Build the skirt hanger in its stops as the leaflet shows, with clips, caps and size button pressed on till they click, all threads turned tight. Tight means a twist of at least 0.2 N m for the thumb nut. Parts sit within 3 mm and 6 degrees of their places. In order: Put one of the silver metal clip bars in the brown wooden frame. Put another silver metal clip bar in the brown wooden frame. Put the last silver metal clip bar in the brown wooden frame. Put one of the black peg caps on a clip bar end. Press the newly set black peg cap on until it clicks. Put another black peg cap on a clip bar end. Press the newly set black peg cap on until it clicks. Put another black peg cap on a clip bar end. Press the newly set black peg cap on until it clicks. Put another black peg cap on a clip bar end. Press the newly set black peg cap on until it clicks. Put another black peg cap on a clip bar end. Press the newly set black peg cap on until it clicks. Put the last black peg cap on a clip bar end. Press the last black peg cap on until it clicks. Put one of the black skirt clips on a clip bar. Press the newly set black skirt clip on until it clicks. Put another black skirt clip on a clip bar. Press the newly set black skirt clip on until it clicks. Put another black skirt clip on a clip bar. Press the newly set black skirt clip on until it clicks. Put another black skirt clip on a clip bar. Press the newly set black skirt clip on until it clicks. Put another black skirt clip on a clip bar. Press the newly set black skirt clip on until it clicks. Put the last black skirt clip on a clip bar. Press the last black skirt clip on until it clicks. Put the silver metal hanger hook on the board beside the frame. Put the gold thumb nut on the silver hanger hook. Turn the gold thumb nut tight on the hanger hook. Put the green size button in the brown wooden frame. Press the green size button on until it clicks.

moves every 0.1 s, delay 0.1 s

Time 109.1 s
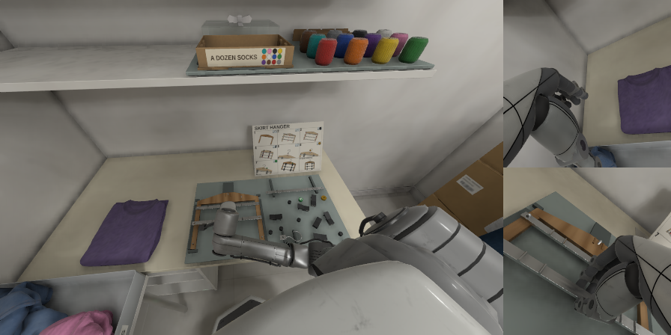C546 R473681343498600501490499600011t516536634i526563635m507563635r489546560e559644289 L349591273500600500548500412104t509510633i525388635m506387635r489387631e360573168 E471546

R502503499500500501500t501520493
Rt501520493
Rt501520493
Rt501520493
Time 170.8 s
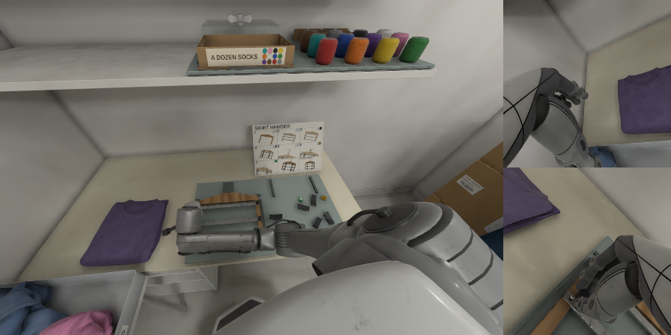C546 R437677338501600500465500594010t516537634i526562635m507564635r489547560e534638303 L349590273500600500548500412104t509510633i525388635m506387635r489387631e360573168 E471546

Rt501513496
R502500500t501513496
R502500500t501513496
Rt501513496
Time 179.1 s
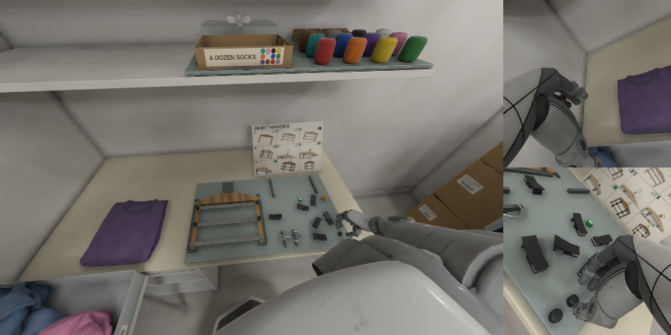C546 R601678329500600500453500588026t515530634i525572635m507572635r489543571e646569253 L349590273500600500548500412104t509510633i525388635m506387635r489387631e359573169 E471546

hold
R499500500
hold
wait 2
R501508499t501503500i500498500m500497500
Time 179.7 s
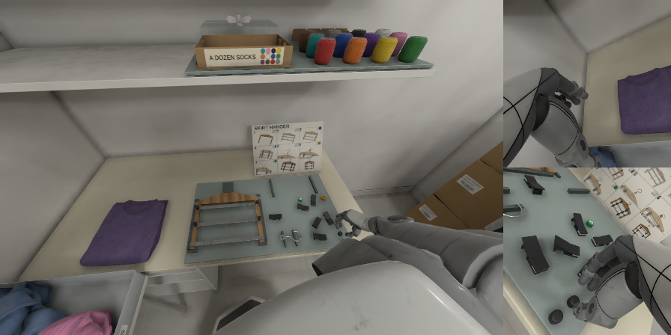C546 R601678329500600500453500588026t515530634i525572635m507572635r489543571e646569254 L349590273500600500548500412104t509510633i525388635m506387635r489387631e359573169 E471546

R501516499t501505500i500496500m500495500
R500517499
R500513499t501504500i500496500m500495500
R500507499t501504500i500496500m500495500
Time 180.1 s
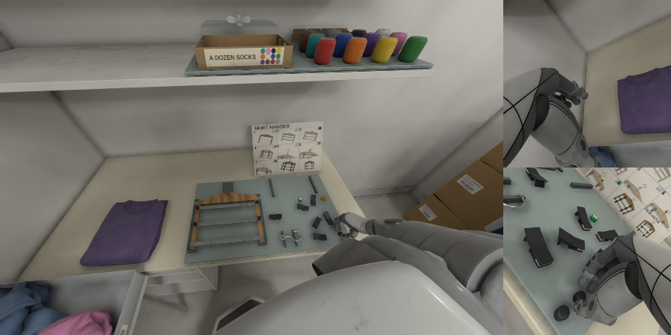C546 R601684329500600500453500588017t516534634i525568635m507567635r489543571e645575253 L349590273500600500548500412104t509510633i525388635m506387635r489387631e359573169 E471546

Ri500496500m500495500
Rt500499500i500496500m499500500
Ri500496500
Ri500495500
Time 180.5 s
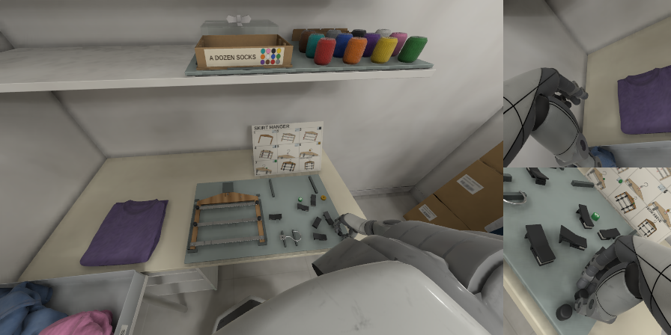C546 R601686329500600500453500588013t516535634i526564635m507564635r489543571e644576253 L349590273500600500548500412104t509510633i525388635m506387635r489387631e359573169 E471546

Rt501505499i500499499m500498499
R500499500t501510498i499499499m500495499r500500497
R501493500t501509498m500496499
R500486499t501507498i499497499r500500497
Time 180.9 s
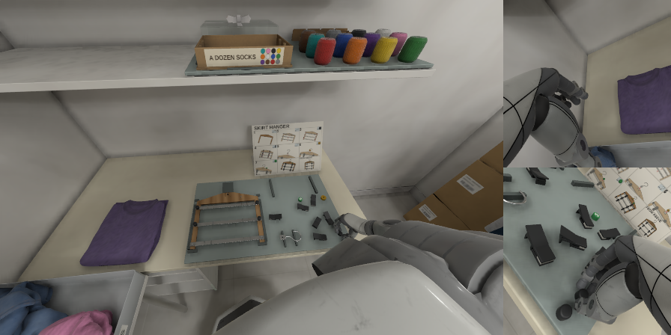C546 R601685329500600500453500588011t516537634i526564635m506563635r489543570e644576253 L349590273500600500548500412104t509510633i525388635m506387635r489387631e359573169 E471546

R494479499t500507498i499495498m500496498r500500497
R485476499t501509497m500495498r500500497
R471482498t501509498r500500497e503487515
R458491497t501510497r500501497e501498522
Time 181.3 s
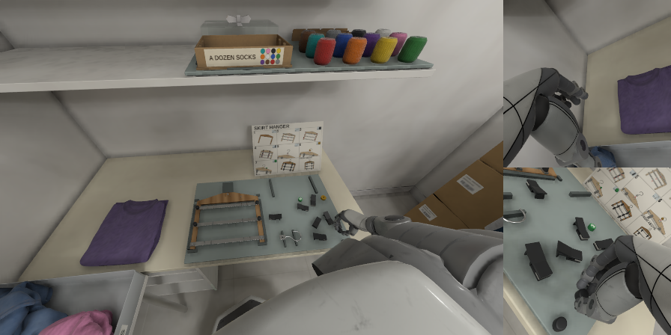C546 R596677329500600500453500588010t516537634i525563635m507563635r489543566e646569255 L349590273500600500548500412104t509510633i525388635m506387635r489387631e359573169 E471546

R452496497t501511497i499494499m500495498r500501497e498508526
R450498497t501513496i499494498m500494497r500501497e496515526
R450499497t501513496i499493498e494520526
R451500497t501513496r500501498e492525524
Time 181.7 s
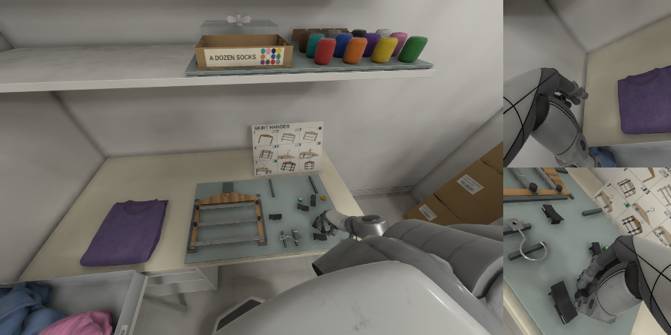C546 R575675328500600500453500588010t516537634i525563635m507563635r489545562e646572265 L349590273500600500548500412104t509510633i525388635m506387635r489387631e359573169 E471546

R451499497t501513496e489530522
R450499496t501513496r500502499e486535520
R450499496t501513496e482539518
R451499497t501513496e478542515
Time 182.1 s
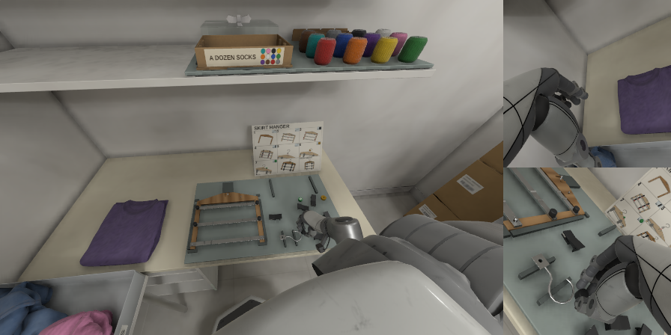C546 R554675326500600500453500588010t516537634i526563635m507563635r489546560e641585274 L349590273500600500548500412104t509510633i525388635m506387635r489387631e359573169 E471546

R450499497t501513496e474545514
R450499496t501513496e470546514
R451499496t501513496e467545513
R452499497t501513496e464542512
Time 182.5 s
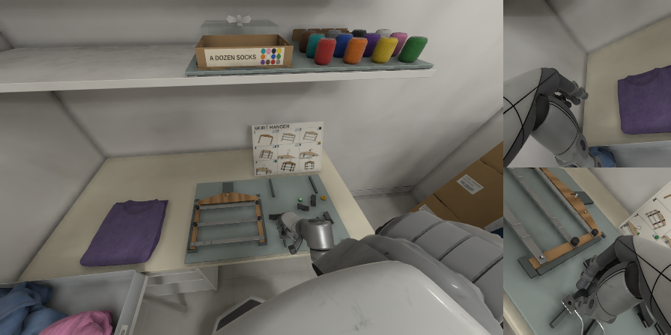C546 R532675325500600500453500588010t516537634i526563635m507563635r489547560e630604281 L349590273500600500548500412104t509510633i525388635m506387635r489387631e359573169 E471546

R457500497t501513496e465536510
R464501498t501513496
R475503498t500511497i499495498
R485505498t500508497i499496498m500496498
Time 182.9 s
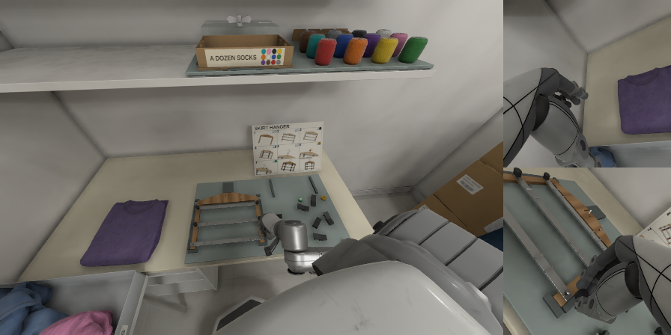C546 R514676324500600500453500588010t516537634i526563635m507563635r489547560e615621285 L349591273500600500548500412104t509510633i525388635m506387635r489387631e360573168 E471546

R493504499t500509497
Rt500509497i499496499
Rt500509497
Rt500509498
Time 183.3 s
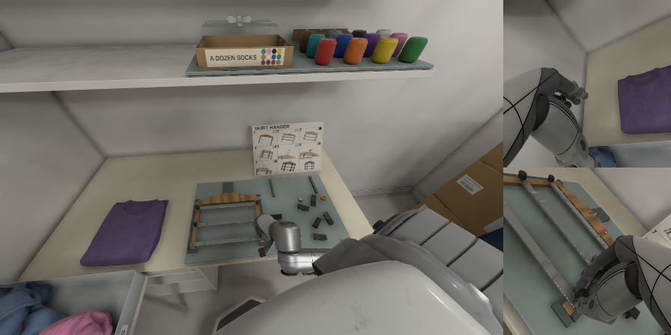C546 R511678324500600500453500588010t516537634i525563635m507563635r489547560e610625285 L349591273500600500548500412104t509510633i525388635m506387635r489387631e360573168 E471546

Rt500508498
Rt500508498m499495498
R502499500t500509497
Rt500509497
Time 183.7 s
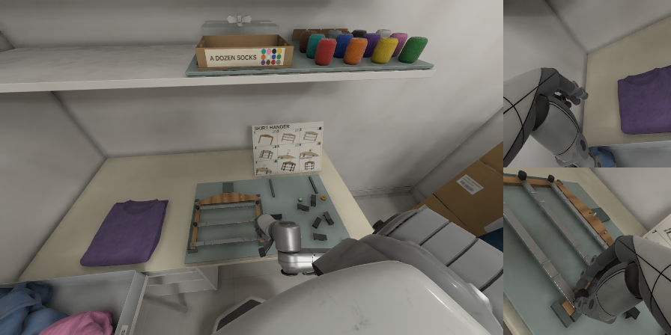C546 R511678324500600500453500588010t516537634i525563635m507563635r489547560e611624285 L349591273500600500548500412104t509510633i525388635m506387635r489387631e360573168 E471546

R502500499t500509497
Rt500508498
Rt500508498
Rt500508498
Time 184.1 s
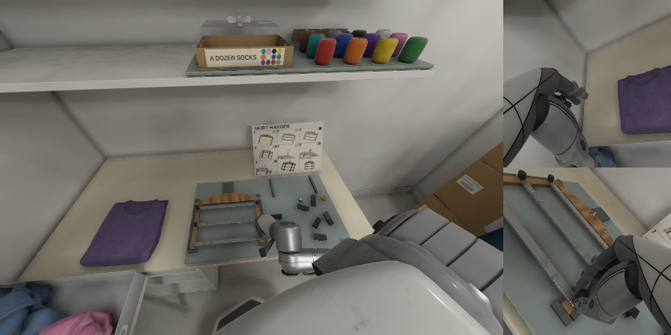C546 R512678324500600500453500588010t516537634i525563635m506563635r489547560e611624285 L349591273500600500548500412104t509510633i525388635m506387635r489387631e360573168 E471546

R501501500t500509498
R502503500t500509498
R502506499t500509497
R501509499t500509497
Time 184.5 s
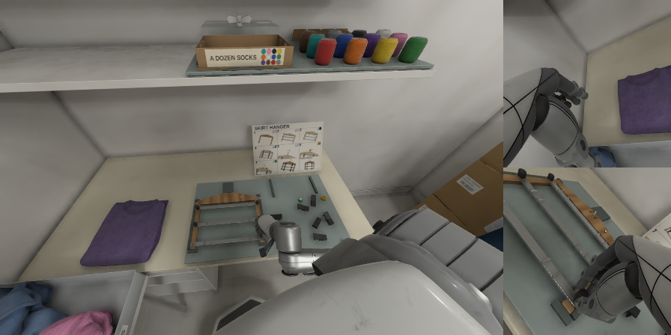C546 R512679324500600500453500588010t516537634i525563635m506563635r489547560e611624284 L349591273500600500548500412104t509510633i525388635m506387635r489387631e360573168 E471546

R501509499t500509497
Rt499508498
Rt499508498
Rt499508498
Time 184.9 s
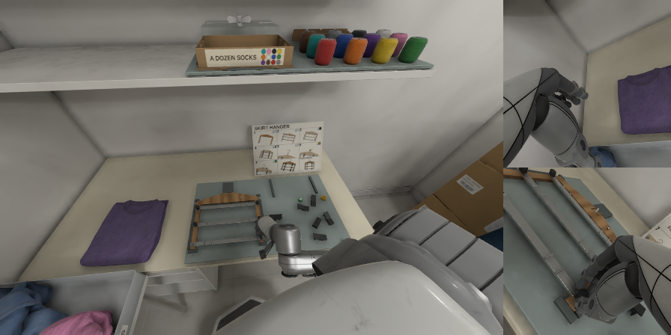C546 R512682324500600500453500588010t516537634i525563635m506562635r489547560e611625283 L349591273500600500548500412104t509510633i525388635m506387635r489387631e360573168 E471546

Rt499509497
Rt500504499i500498499m500498499
Rt500499500i500499500m500499500
Ri500501500m500501500
hold
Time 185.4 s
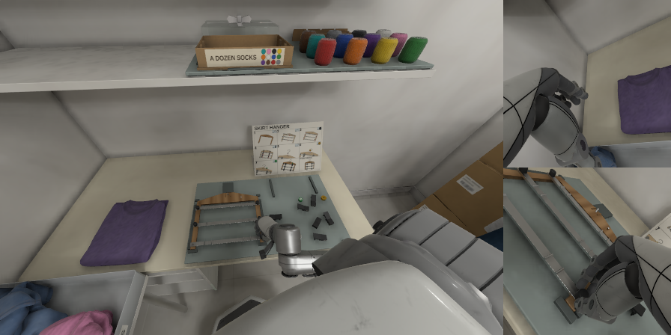C546 R512682324500600500453500588011t516536634i526564635m506563635r489547560e611625283 L349591273500600500548500412104t509510633i525388635m506387635r489387631e360573168 E471546

Rt500499500i500502500m500501500
Rm500501500
Rt499495500i500505500m500506500
Rt499495500i500506500m500508500r500498505
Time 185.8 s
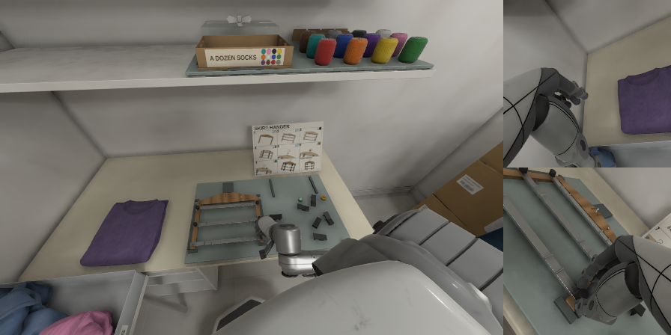C546 R512681324500600500453500588014t516535634i526565635m506564635r489547560e611625283 L349591273500600500548500412104t509510633i525388635m506387635r489387631e360573168 E471546

Rm500506500r500497507
Rr500497507
Rr500499506
hold
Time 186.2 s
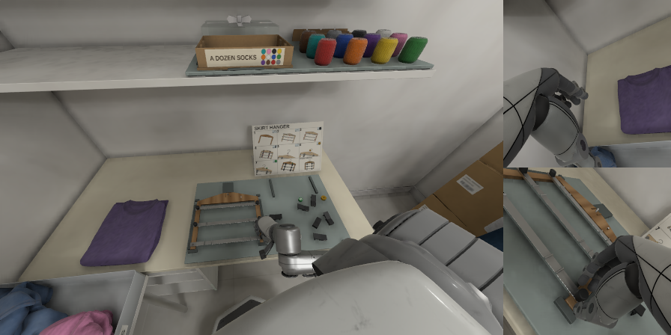C546 R512682324500600500453500588026t515530634i526571635m506572635r489544567e611625283 L349591273500600500548500412104t509510633i525388635m506387635r489387631e360573168 E471546

R501495500
R501487500r500500501
R506486496
R514492490e513490495
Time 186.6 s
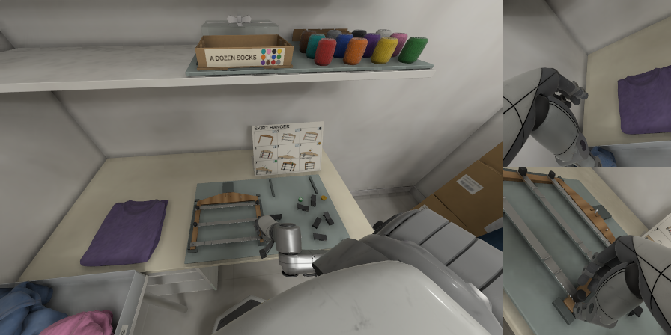C546 R512679324500600500453500588026t515530634i526571635m506572635r489544571e611624284 L349591273500600500548500412104t509510633i525388635m506387635r489387631e360573168 E471546

R515501488e514491492
R510510492e507497493
R504514497e501501495
R502514498
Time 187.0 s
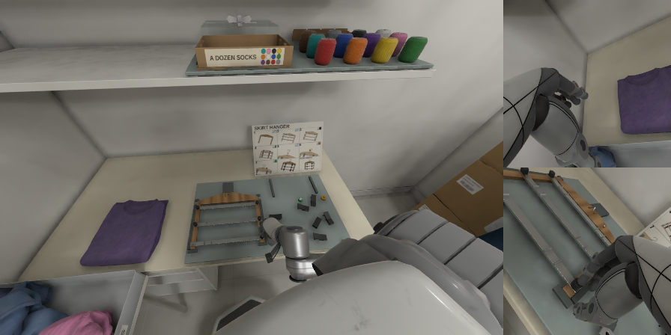C546 R516678320500600500453499588026t515530634i526571635m506572635r489544571e615621281 L349590273500600500548500412104t509510633i525388635m506387635r489387631e359573169 E471546

R503514497i500502501
R503514496i501503502
Ri501504502
hold
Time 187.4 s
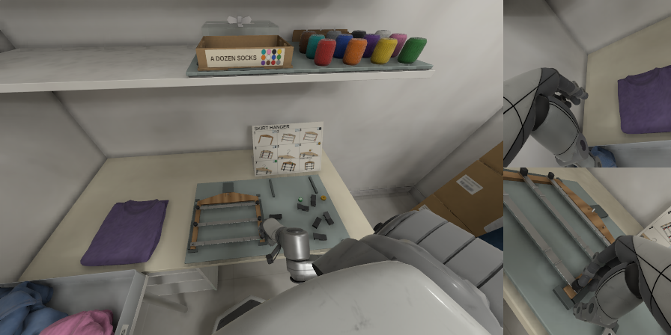C546 R516680321498600502453497588025t515530634i525569634m506572635r489544571e616621280 L349591274500600500548500412104t509510633i525388635m506387635r489387631e360573169 E471546

Ri501505503
R503507498
R502496499i502506503
R507490501
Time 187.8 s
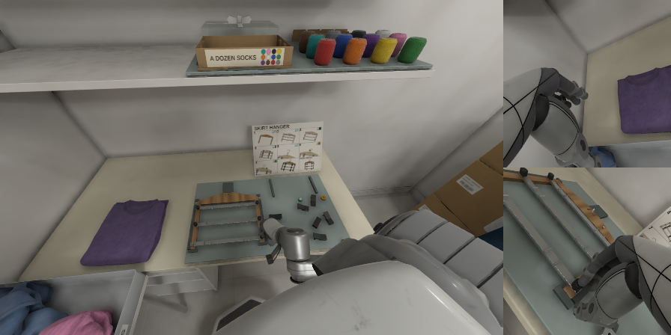C546 R516679321498600502453497588025t515530634i525570635m506572635r489544571e616621280 L349591274500600500548500412104t509510633i525388635m506387635r489387631e360573169 E471546

R518489501
R532492499i499498499e527472497
R544497498500501500500i499497499e534462492
R550499499501502500500i499497499e536456488
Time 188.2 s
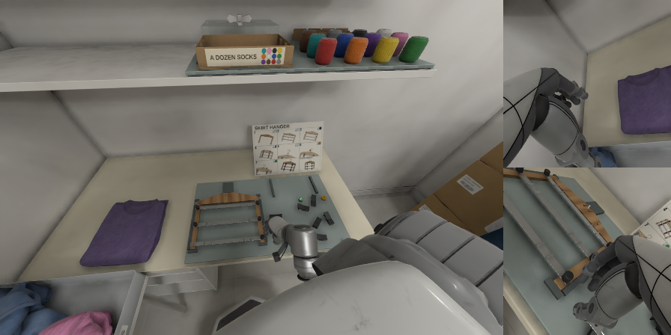C546 R524675320500600500453500588028t515530634i527574637m506572635r489544571e622615279 L349590273500600500548500412104t509510633i525388635m506387635r489387631e360573168 E471546

R553500500500502500500
R553500500500502500500
R553500499500503500500
R553500499
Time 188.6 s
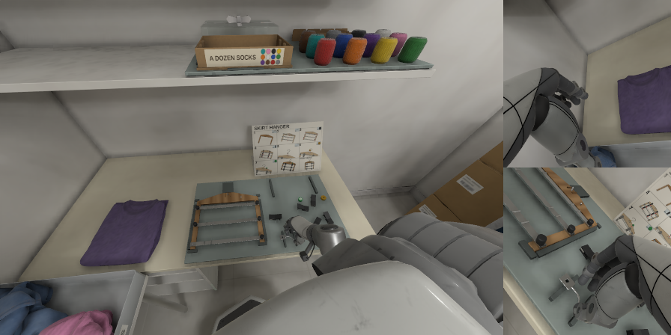C546 R546675321499600500456500590026t515529634i526572636m506572635r489544571e637595274 L349590273500600500548500412104t509510633i525388635m506387635r489387631e359573169 E471546

R553500499501502499500e518458481
R554500499501503499500e514462479
R554500499500503500500e510467475
R553501499500503500500e507474470
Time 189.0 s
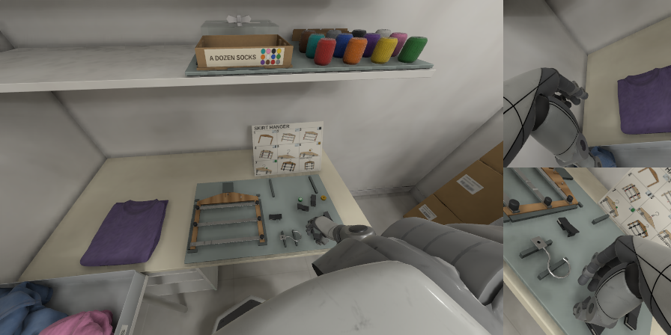C546 R569675320500600500459500591026t515529634i526572636m506572635r489544571e645576265 L349590273500600500548500412104t509510633i525388635m506387635r489387631e359573169 E471546

R553501499e504480468
R550501499501502499500
R543501499501503499500
R533504499500503500500
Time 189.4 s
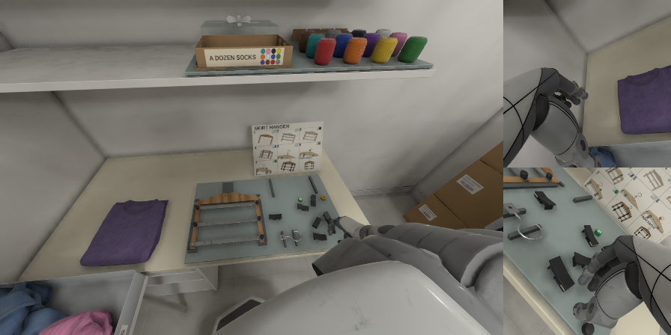C546 R591675320500600500462500592026t515529634i526572636m506572635r489544571e646567252 L349590273500600500548500412104t509510633i525388635m506387635r489387631e359573169 E471546

R521508499500502500500
R511508500
R504504500
hold
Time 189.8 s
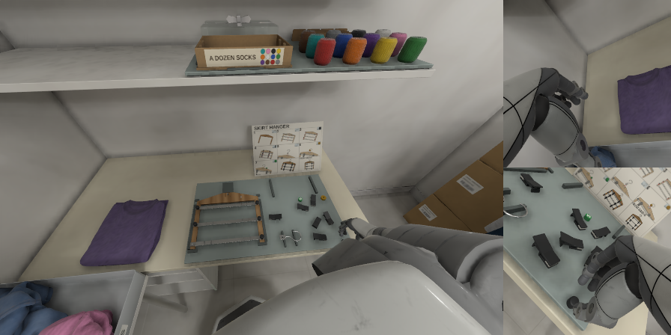C546 R601678320500600500465500594026t515529634i526572636m506572635r489544571e645568245 L349590274500600500548500412104t509510633i525388635m506387635r489387631e359573169 E471546

hold
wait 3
R499500500
hold
hold
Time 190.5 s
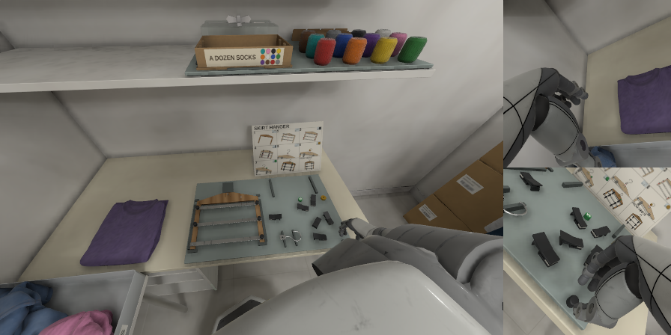C546 R601678320500600500465500594026t515529634i526572636m506572635r489544571e645569245 L349590273500600500548500412104t509510633i525388635m506387635r489387631e359573169 E471546

hold
R501509499t501504500i500495500m501497501
R501517498t501505500i500494500m501496501
R500518499t501505500i500494500m500495500
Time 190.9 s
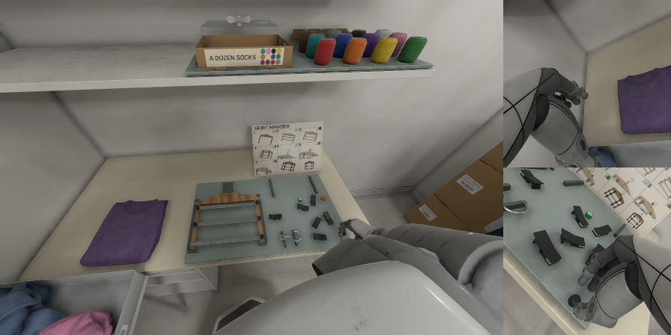C546 R601681320500600500465500594022t515531634i526569636m507570636r489544571e645570245 L349590273500600500548500412104t509510633i525388635m506387635r489387631e359573169 E471546

R500513499t501504500i500494500m500494500
R500507499t501504500i500494500m500494500
Rt501504500i500493500m500494500
Rt500501499i500498499m500498499
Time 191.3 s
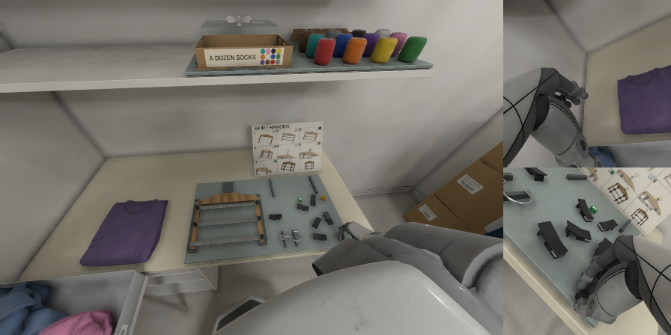C546 R601686320500600500464500593012t516535635i526562636m507564636r489544571e643576244 L349590273500600500548500412104t509510633i525388635m506387635r489387631e359573169 E471546

Rt501507498i499497498m500497498r500500499
Rt501513496i499496498m499495497r500500497
Rt502516495i498494498m499494497
Rt501515495r500500497
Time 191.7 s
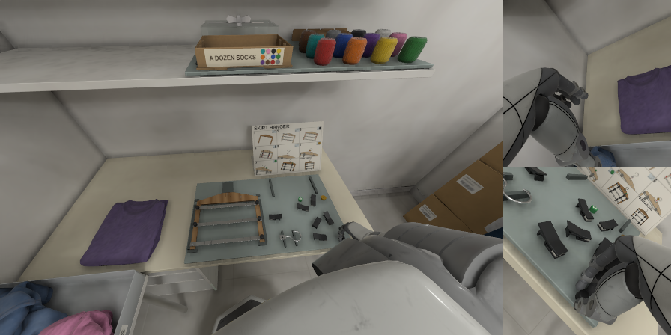C546 R601686320500600500465500594010t516536634i526562636m507563635r489544569e643576244 L349590273500600500548500412104t509510633i525388635m506387635r489387631e359573169 E471546

R500500500t501514496i498492497m500493497r500500497
R501496500t501513496r500500497
R501489500t501513496r500500497
R496482500t501514496r500501497
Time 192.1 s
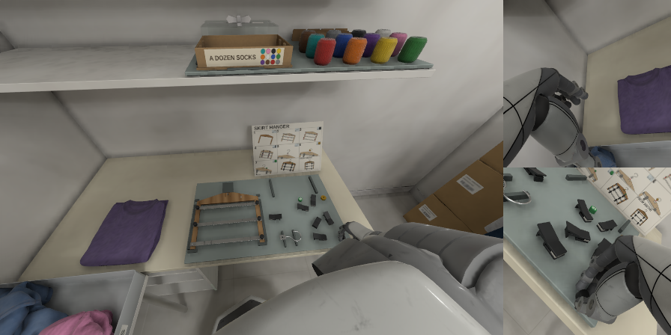C546 R601685320500600500465500594009t516537634i525561635m507563635r489544565e643576244 L349590273500600500548500412104t509510633i525388635m506387635r489387631e359573169 E471546

R488477499t501514496r500501497
R476479499t501514496r500501497e506482517
R461487499t501514495r500501498e504494526
R451495499t501514495e501507532
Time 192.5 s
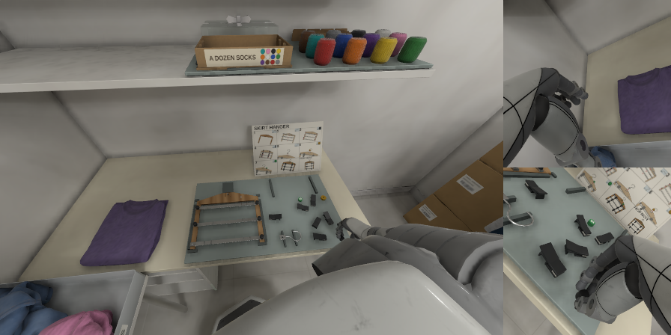C546 R594676320500600500465500594009t516537634i525561635m507563635r489545562e646568248 L349590274500600500548500412104t509510633i525388635m506387635r489387631e359573169 E471546

R448498498t501514495r500502499e498517531
R448499498t500513496e495524530
R448499498t500513496
R448499499t500514496
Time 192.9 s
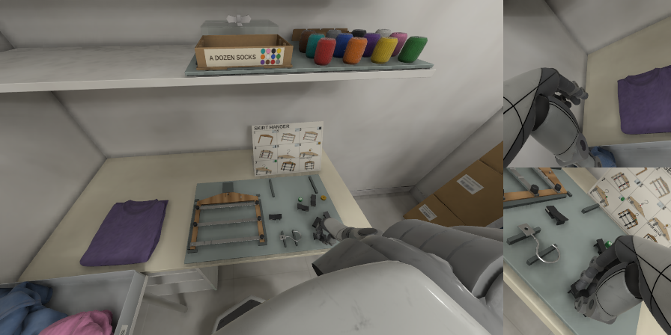C546 R571676319500600501465500594009t516537634i525561635m507563635r489547560e645575261 L349590273500600500548500412104t509510633i525388635m506387635r489387631e359573169 E471546

R448499498t500514496
R447499498t500514496
R447499498t500514495e474550514
R448500499t500514495e469550514
